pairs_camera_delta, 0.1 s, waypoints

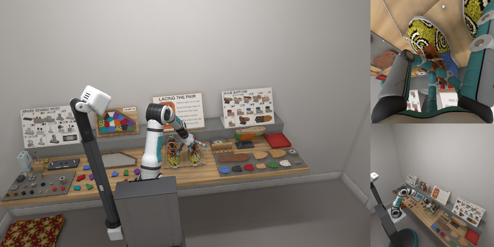R 45 180 1762, 32 63 71, -14 -71 69, 13, tips 0 -15 133, 113 -37 129, 9 12 133, -8 12 133, -111 -36 131. Base. Camera 1203, -5 -85 -53

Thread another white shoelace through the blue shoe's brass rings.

position x=-2 y=+0 z=+0 rotation rx=-7.2 ry=+1.1 rz=-12.5 grip=+1 thumb thumb_x=+0 thumb_y=-1 thumb_z=+0 index index_x=+0 index_y=+0 index_z=+0 middle middle_x=+0 middle_y=+1 middle_z=+0 ring ring_x=+0 ring_y=+0 ring_z=+1 little little_x=-3 little_y=-1 little_z=-3 | base forward=+0 left=+0 turn_left=+0.0
